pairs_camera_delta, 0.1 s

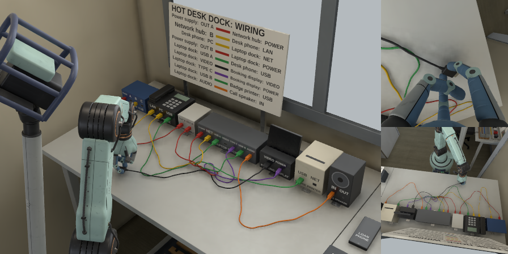R -241 149 1801, -5 79 61, -97 -19 17, 25, tips 0 28 102, 15 6 148, -16 6 148. Base. Camera 1179, -7 -81 -58

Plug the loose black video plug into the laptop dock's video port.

position x=+0 y=+10 z=-16 rotation rx=-0.7 ry=-3.4 rz=-2.1 grip=-15 thumb thumb_x=+0 thumb_y=+0 thumb_z=+0 index index_x=-25 index_y=-2 index_z=-12 middle middle_x=+24 middle_y=-3 middle_z=-11 | base forward=+0 left=+0 turn_left=+0.0
